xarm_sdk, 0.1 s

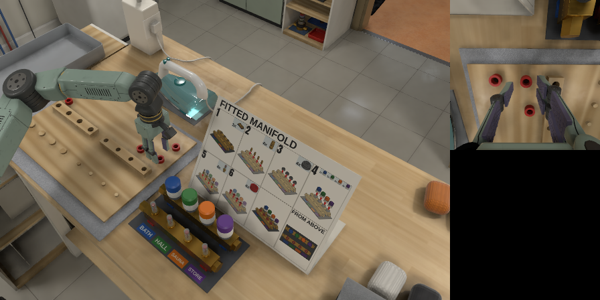R 716 -151 53, 0 0 -100, -100 -1 0, 44. Base. Camera 260 -825 981, 48 43 -76, 65 -76 -1
arm.set_servo_cartesian([716.3, -150.8, 52.7, 179.8, -0.2, -89.5])
arm.set_gripper_position(313)
base.move(0.0, 0.0, 0.0)

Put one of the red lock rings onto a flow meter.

arm.set_servo_cartesian([715.4, -150.8, 49.7, 179.8, -0.1, -89.5])
